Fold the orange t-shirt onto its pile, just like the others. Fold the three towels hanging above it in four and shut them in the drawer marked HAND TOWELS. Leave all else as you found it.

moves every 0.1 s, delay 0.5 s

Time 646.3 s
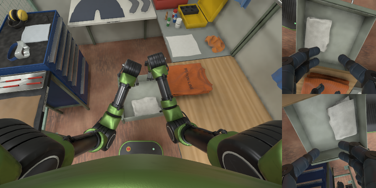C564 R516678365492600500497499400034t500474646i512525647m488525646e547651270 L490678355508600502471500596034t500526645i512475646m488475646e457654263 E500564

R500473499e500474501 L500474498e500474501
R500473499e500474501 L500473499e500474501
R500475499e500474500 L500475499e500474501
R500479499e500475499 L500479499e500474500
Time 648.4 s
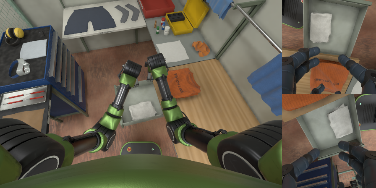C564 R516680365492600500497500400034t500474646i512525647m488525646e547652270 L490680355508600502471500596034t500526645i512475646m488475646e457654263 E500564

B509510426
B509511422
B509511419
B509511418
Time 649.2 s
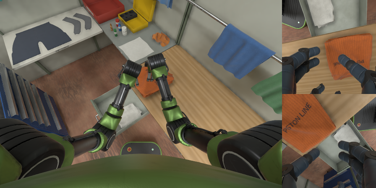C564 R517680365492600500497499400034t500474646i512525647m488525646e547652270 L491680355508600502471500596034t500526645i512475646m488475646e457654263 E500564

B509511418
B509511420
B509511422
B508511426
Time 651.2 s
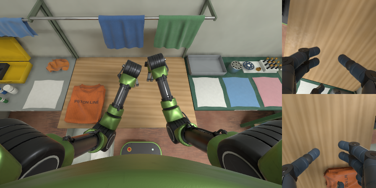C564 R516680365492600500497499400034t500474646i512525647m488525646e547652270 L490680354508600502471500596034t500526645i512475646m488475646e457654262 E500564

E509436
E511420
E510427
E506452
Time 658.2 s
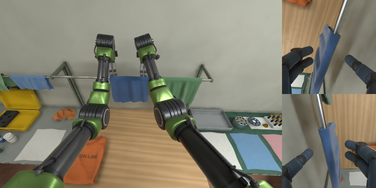C543 R506612419501599514488514402059t500461646i512538647m488537646e529597319 L457612421501599514482486597059t500539645i512463646m488463646e454608324 E503542

R501503500t500504499i500497500m500497500 L501503500t500497500i500502500m500503500
R501505501t500502500i500498500m500498500 L500505500t500498500m500502500
R501508502t500503500i500498500m500498500 L500508501t500497500i500502500m500502500
R501510502i500498500 L500510502
R501512502t500503500i500498500m500498500 L500511502t500498500i500502500m500502500
R500512502t500502500 L500511502
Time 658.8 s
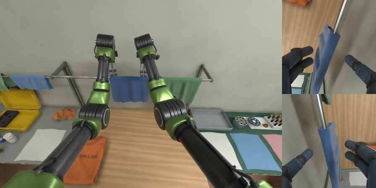C543 R506612419501599514488514402059t500461646i512537647m488537646e529597319 L457612421501599514482486597058t500538645i512463646m488463646e454608324 E503542

R501512502t500503500i500498500m500498500 L501511502t500498500
R501512501t500502500 L501512501i500501500m500501500
R501512501t500503500i500498500m500498500 L501512501t500498500i500501500m500501500
R501512500t500502500i500498500 L501512500t500495499i500504499m500504499
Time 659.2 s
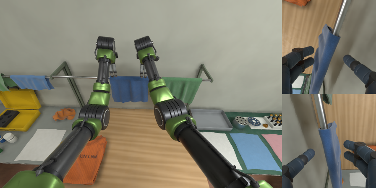C543 R506615420501599514488514402053t500465646i512535647m488535646e529597319 L456615422501599514482487597053t500535645i512465646m488465646e454609324 E503542

R501512500t500502500 L501512500t500497500i500504500m500504500
R501512500t500506498i500495499m500496499 L501512500t500497500i500502500m500502500
R502511500t500501500i500499500m500499500 L501511500t500499501
R502510499t500503500i500497500m500497500 L501509499t500499500i500501500m500501500
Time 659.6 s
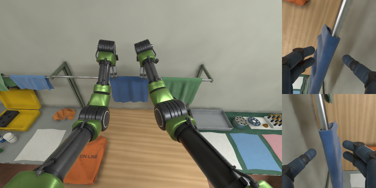C543 R506620422501599514488514402049t500467646i512533647m488534647e529597319 L456620424501599514482486597050t500534645i512466646m488467646e454610323 E503542

R501507499t500500501m500499501 L501507499t500495499i500504500m500504500
R501505498t500501500i500499500m500499500 L501504499t500498500m500503500
Rt500505499i500496499m500496499 Lt500497500i500502500
Rt500499500i500498500m500497500 L501500498t500501500
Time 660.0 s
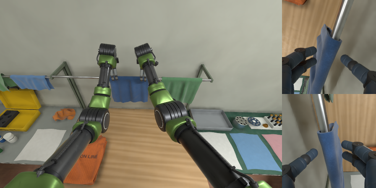C543 R506624422501599514488514402044t500470645i512531647m488532646e529599318 L456624424501599514482487597044t500530645i512469646m488470646e454612323 E503542

Rt500499500i500499500 Lt500501500i500501500
Rt500502501i500496501m500496501 Lt500497500i500504500m500504500
Rm500495500
Rt500503500i500498500m500498500 Li500504500m500504500
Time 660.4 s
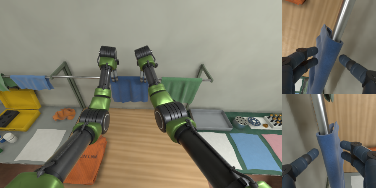C543 R506628423501599514488514402040t500472645i512529647m488530647e530600318 L456627425501599514482486597038t500527645i512472646m488472646e454613322 E503542

Ri500498500m500498500 Li500501500m500501500
Rt500501500 Lt500495498i500504499m500504499
Lt500492498i500506499m500506499
Rt500505500i500495500m500495500 Lt500492498
Rt500503499i500497499m500497499 Li500504499m500506499
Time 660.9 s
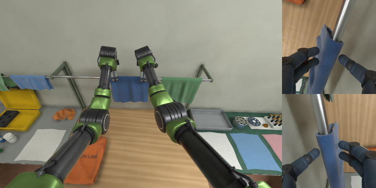C543 R506628423501599514488514402035t500474646i512526647m488526647e530600318 L456627425501599514482486597035t500526645i512474646m488474646e454614322 E503542

Rt500502500i500498500m500498500 Lt500494499i500503500m500506499
Rt500503499i500498499m500498499
Rt500506498i500496499m500496499 Li500503500m500507499
Rt500509497i500494498m500493498 Lt500494498i500503499
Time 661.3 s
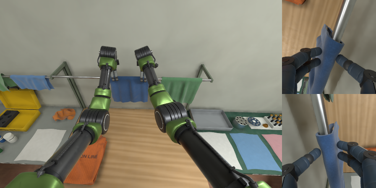C543 R506628423501599514488514402030t500476646i512523647m488523647e530600318 L456627425501599514482486597024t500520644i512480645m488478646e454614322 E503542

Rt500509497i500494498 Lt500493498i500503499m500508498
hold
Li500503499
Ri500496499
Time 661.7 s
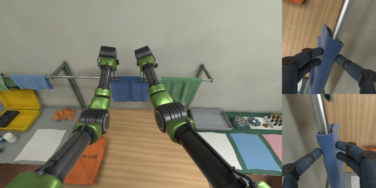C543 R506628423501599514488514402024t500479645i512519646m488520646e530600318 L456627425501599514482486597022t500519644i512482646m488478646e454614322 E503542

hold
hold
hold
hold
hold
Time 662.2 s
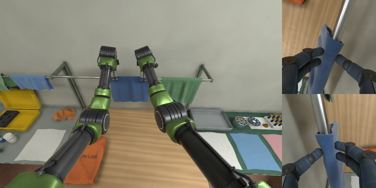C543 R506628423501599514488514402021t500480645i512518646m488519646e530600318 L456627425501599514482486597022t500519644i512482646m488478647e454614322 E503542

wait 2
R501498497i500495499 Li500504499
Rt500509497m500494498 L501498498500499500500t500492498m500508498
R501497497
R501497497 L501497498m500509498
R501496497m500494498 L501496497i500504499
Lt500492497
R501497497i500495498 L500496497i500504499
R501497497 Lt500491497i500504499
Ri500495498 L500497498m500508498
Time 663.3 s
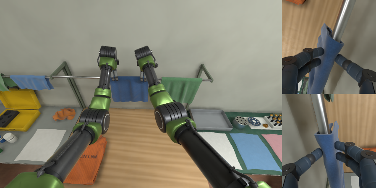C543 R506628423501599514488514402021t500480645i512518646m488519646e530600318 L456627424501599514482487597022t500519645i512483645m488478647e454613322 E503542

R501497497t500507498 L501497498
Rm500495499 Lm500508498
R501497498m500495499 L501498497i500503499
Ri500496499m500495499 L501498497t500493498m500508498
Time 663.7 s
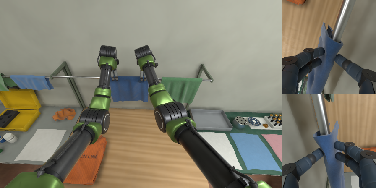C543 R506627423501599514488514402018t500482644i512517646m488518646e530600318 L456626424501599514482487597020t500519644i512484645m488479647e454613322 E503542

R501498498t500505499i500496499 L501498498
R501498498t500505499i500496499m500495499 L501498498t500493498i500502500
R501497498i500496499 Lm500506498
Rt500505499m500495499 L500499498i500502500
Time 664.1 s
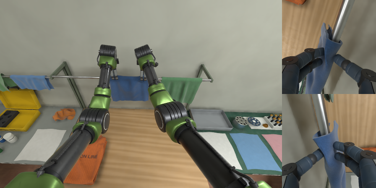C543 R506626423501599514488514402015t500484644i512516645m488517645e530600318 L456626424501599514482486597016t500517644i512486645m488481646e454613322 E503542

R501498498i500496500 L500498498t500495499i500503500
R501498498t500505499m500495499 Lm500505499
R501497498i500496499m500494498 L501498498i500503499m500505499
Rt500505498 L501497498t500496499i500503499m500505499
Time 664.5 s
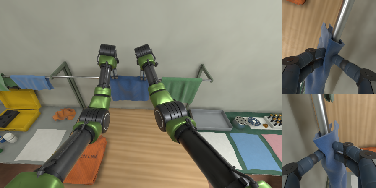C543 R506625423501599514488514402011t500486643i512514645m488515645e530599319 L456625424501599514482486597010t500513643i512487644m488484646e454613323 E503542

R501497497t500505498i500496499m500494498 Lt500496499m500505499
L501497499t500496499i500503499
R502497497 L501497499t500496499m500505499
Rm500495499 Li500504499
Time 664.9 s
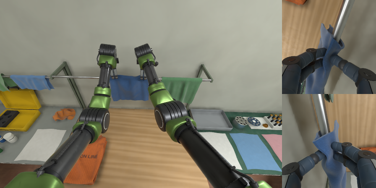C543 R506625423501599514488514402008t500488643i512512645m488514646e530599319 L456624424501599514482487597006t500511643i512488645m488487645e454612323 E503542

R501497498t500505499 L501497498
R501497498i500497499 L501497498t500495498m500505498
L501497498
R501497497t500505498i500496498m500495498 L501497498i500504499m500505498
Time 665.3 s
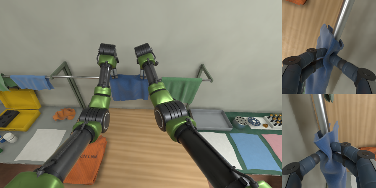C543 R506624423501599514488514402005t500489643i512510645m488512645e530599319 L456624424501599514482487597004t500509643i512489645m488488646e454612323 E503542

Ri500495499 L500497498
R501497497 L500496498
Rt500505498
R501497498 L501497498
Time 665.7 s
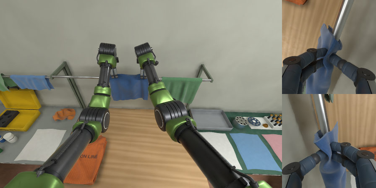C543 R506623422501599514488514402004t500490643i512510645m488511646e530598319 L456623424501599514482487597003t500509643i512489645m488489646e454612323 E503542

R501497498 L501497497
R501497497
R501497497 L501497498
hold
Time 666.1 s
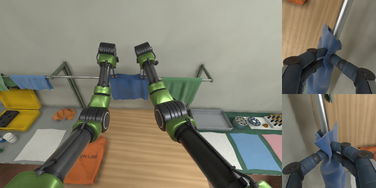C543 R506623422501599514488514402003t500490643i512510646m488511645e529598318 L456623424501599514482487597003t500509643i512489645m488489646e454612323 E503542

Rm500495499
Ri500495498
hold
Rt500506498m500495498
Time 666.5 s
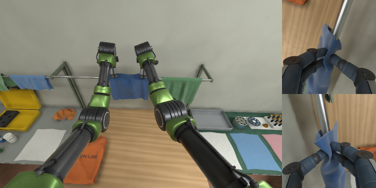C543 R506622422501599514488514402003t500490643i512510646m488511645e529598319 L456622424501599514482487597003t500509643i512489645m488489646e454611323 E503542

hold
hold
hold
Rm500494498
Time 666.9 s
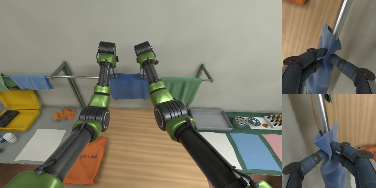C543 R506622422501599514488514402003t500490644i512510646m488511646e529598319 L456622424501599514482487597003t500509643i512489645m488489646e454611323 E503542

hold
hold
hold
R502498498 L501497498
R502496498t500511495i500491496m500491496 L501496498t500491496i500508497m500508497
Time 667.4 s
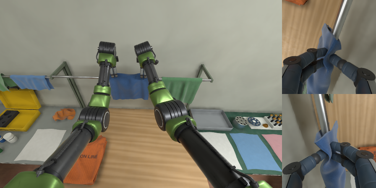C543 R506622422501599514488514402003t500490644i512510646m488511646e529598319 L456622424501599514482487597003t500509643i512489645m488489646e454611323 E503542

R502494498t500512495i500490496m500490496 L501494498t500489495i500509496m500510496
R501491497 L501492497501500500500
R501489496m500490496 L501488497i500509497
R501486496501500500500 L501486496501500500500
R501483495 L501483496501500500500
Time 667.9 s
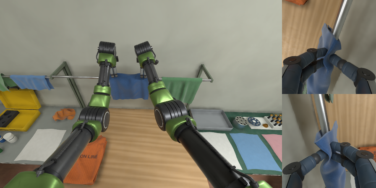C543 R506622422501599514488514402003t500490644i512510646m488510646e529598319 L456621424501599514482487597003t500509643i512489645m488489646e454611323 E503542

R501480495502500500500 L501481495502500500500t500489495
R501478493502500500500 L501477494
R501476492503500500500 L501476493502500500500
R500475490 L500475491503500500500
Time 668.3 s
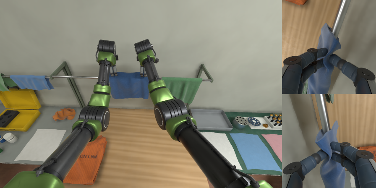C543 R506619422501599514488514402002t500491644i512510646m488510646e529597319 L456619424501599515481486597002t500509643i512490645m488490645e454610323 E503542

R500475489503500500500 L500475490503499500500
R500476488503500499500 L500476488503499500500
R500477487503500499500m500490496 L501477488503499500500
R501478486503500500500t500512494 L501478487503500500500
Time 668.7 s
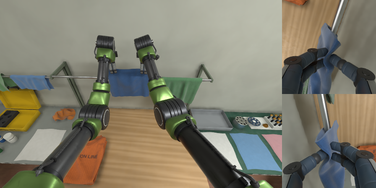C543 R506612421501599516488516402002t500491644i512510646m488510646e529596319 L456612422501599516482484597002t500509643i512490645m488490645e454609324 E503542

R501480485503501500500 L501479486504500500500
R501481484504501500500 L500481485504500500500
R500482483504500500500 L500482483504500500500
R500482480505500500500 L500483480504499499500
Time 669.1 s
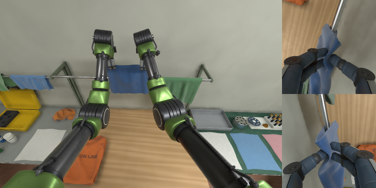C543 R506604418501598519488519403002t500491644i512510646m488510646e528597319 L456604420501598520481481596002t500509643i512490645m488490645e454608325 E503542

R500483477505500500500 L500482477505499499500
R500483474506500500500 L500483473506499499500
R501483472506500499500 L500483471506500500500
R501485470506501499500 L501485469506500500500
